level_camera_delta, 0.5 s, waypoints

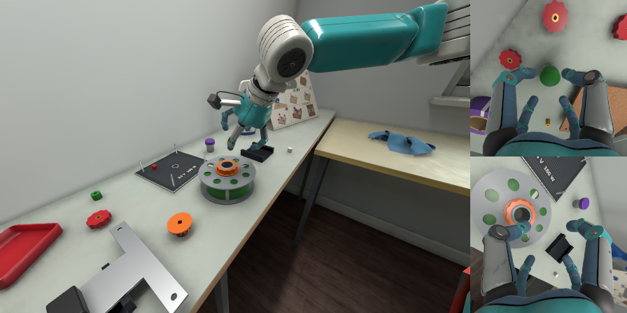R 13 162 385, -28 85 44, 51 -26 82, 74, tips 0 -44 123, 44 0 123, 0 44 122, -44 0 123. L -624 225 -122, 1 100 -1, 53 0 85, 56, tips 0 35 123, 35 0 123, 0 -35 123, -35 0 123. Base. Head -32 30. Camera 1237, 0 50 87, 100 0 0

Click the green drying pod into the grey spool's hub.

R499501499500500500501t500500500i501500500m500501500r500500500 L500500502500500500499t500500500i500500500m500500500r500500500 B500500500 E501500
